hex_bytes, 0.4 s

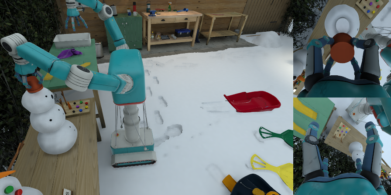R -522 317 1246, 0 100 0, 11 0 -99, 126, tips 0 -73 123, 72 0 123, 0 72 123, -72 0 123. L -583 441 676, -19 97 14, -13 -17 98, 55, tips 0 35 123, 34 0 123, 0 -34 122, -35 0 122. Base. Camera 1028, 1 62 78, 100 -1 0

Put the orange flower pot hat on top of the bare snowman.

800800800800800800000800800800800800800800800800800800800854857845800800800ACF8007F47F48008008008007F180580080080D800800800
